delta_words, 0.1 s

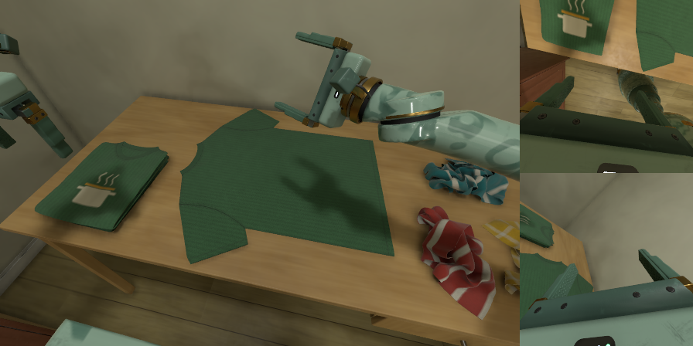R 60 189 417, -71 3 70, 27 -91 31, 110. L -392 258 299, 0 100 0, 98 0 -21, 110. Base. Head 12 48. Camera 1409, 0 74 67, 100 0 0

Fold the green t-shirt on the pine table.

R right 74 down 84 away 18 tipnear 28 cw 20 tipleft 13 L right 0 B500500500 E501500
